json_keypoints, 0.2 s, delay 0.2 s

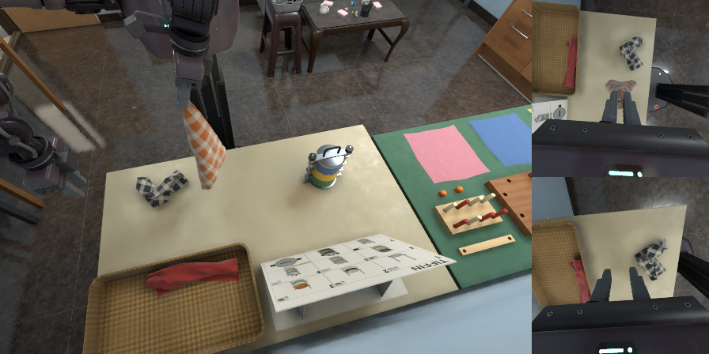R 452 -334 304, 0 0 -100, -100 0 0, 28. L 381 -38 455, 0 -34 -94, -100 0 0, 8. Base. Camera 838 35 844, -49 13 -86, 24 97 1
{"right": {"points": [451.6, -334.3, 424.4, 475.8, -334.1, 304.4, 427.5, -334.1, 304.4]}, "left": {"points": [381.3, 2.7, 567.8, 367.4, -37.7, 454.8, 395.6, -37.7, 454.8]}, "base": [0.0, 0.0, 0.000]}

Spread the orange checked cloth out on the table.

{"right": {"points": [451.8, -334.3, 424.4, 475.9, -334.1, 304.4, 427.6, -334.1, 304.4]}, "left": {"points": [381.6, 2.7, 567.8, 368.2, -37.7, 454.8, 395.0, -37.7, 454.8]}, "base": [-0.2, 0.0, 0.000]}
